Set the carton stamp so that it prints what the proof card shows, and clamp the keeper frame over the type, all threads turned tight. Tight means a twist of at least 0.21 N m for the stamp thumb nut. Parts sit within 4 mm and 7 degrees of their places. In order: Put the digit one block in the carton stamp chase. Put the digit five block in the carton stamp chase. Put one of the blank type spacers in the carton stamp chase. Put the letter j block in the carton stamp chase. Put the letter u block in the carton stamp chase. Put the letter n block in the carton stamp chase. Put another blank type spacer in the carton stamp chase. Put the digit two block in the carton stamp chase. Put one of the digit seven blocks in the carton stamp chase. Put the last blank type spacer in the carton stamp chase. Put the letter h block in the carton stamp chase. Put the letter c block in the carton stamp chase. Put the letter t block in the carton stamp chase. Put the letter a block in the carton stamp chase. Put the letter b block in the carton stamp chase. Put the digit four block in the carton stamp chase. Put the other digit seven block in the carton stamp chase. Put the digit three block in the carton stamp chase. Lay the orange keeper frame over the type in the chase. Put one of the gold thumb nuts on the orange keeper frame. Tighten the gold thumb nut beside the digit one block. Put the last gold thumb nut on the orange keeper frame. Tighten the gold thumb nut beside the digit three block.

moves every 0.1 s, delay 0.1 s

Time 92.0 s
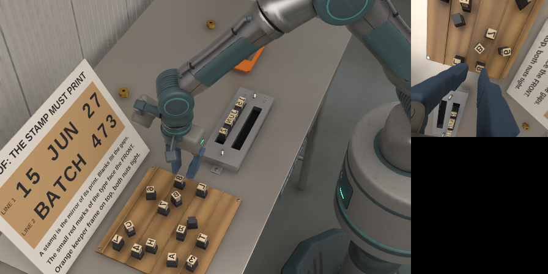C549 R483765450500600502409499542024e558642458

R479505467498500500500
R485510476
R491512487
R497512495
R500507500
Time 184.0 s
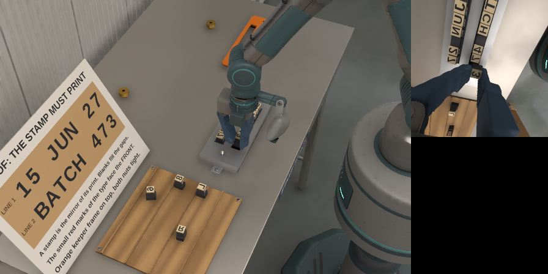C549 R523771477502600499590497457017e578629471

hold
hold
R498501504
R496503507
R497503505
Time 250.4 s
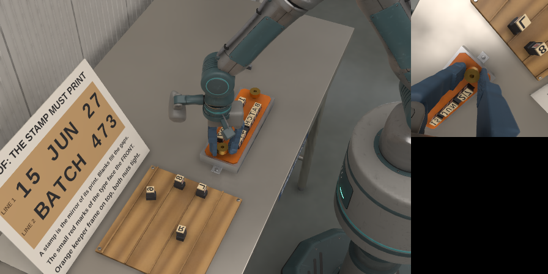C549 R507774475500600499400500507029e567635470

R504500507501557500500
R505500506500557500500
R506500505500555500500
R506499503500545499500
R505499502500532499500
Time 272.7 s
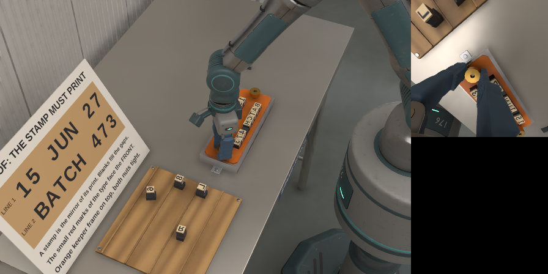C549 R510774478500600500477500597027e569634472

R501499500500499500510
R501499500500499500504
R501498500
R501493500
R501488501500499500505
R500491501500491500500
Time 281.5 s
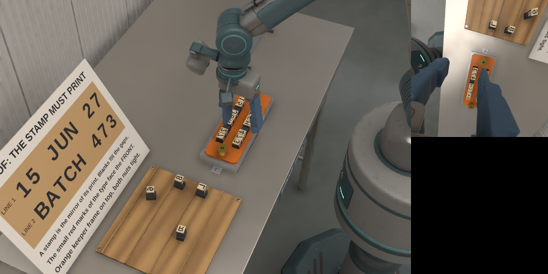C549 R514744473500600500412500547059e591623468

hold
hold
hold
hold
hold
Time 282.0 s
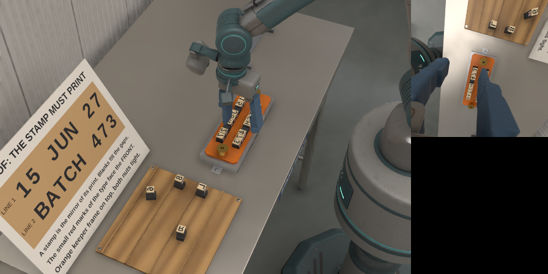C549 R514744473500600500412500547059e591623468

hold
hold
hold
hold
hold
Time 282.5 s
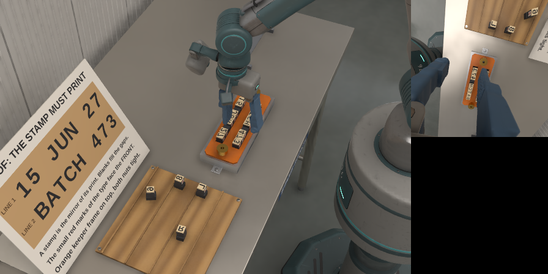C549 R514744473500600500412500547059e591623468

done
